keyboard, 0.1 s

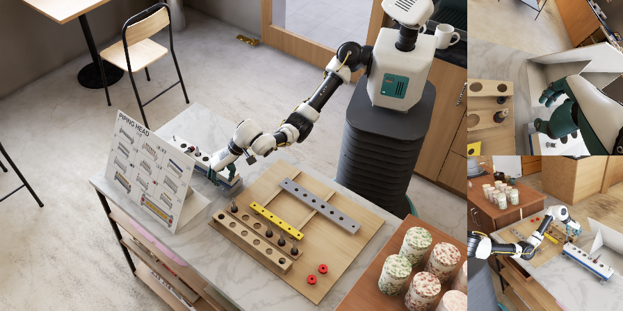R -107 1227 1043, 1 100 1, -97 1 -24, 28, tips 15 25 124, 23 68 125, 6 68 125, -10 40 66, -21 40 59. Base. Camera 2160, -4 73 69, 100 6 0

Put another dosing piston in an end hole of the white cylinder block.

> d9 f7 s12 x1
